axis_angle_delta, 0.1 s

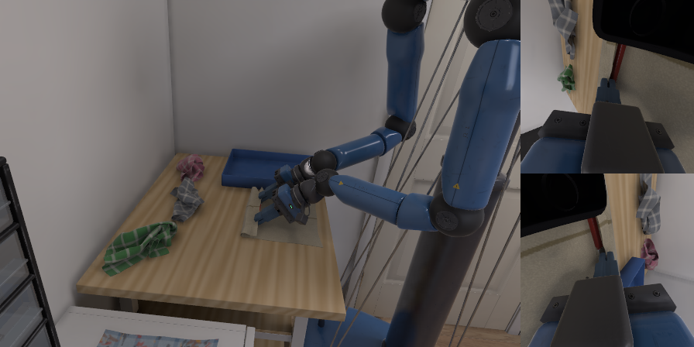R 430 -137 28, 78 -8 -62, 61 -6 79, 2. L 442 -8 27, 78 -8 -62, -61 6 -79, 2. Base. Camera 480 828 583, -3 -90 -44, -100 0 6

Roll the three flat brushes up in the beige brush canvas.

right position: -0.4 0.1 -0.2; rotation: -0.14 -0.99 0.04 0.6; gripper: 0.0
left position: -0.3 0.1 -0.1; rotation: 0.27 -0.96 -0.05 0.9; gripper: 0.0
base: 0.0 0.0 0.0
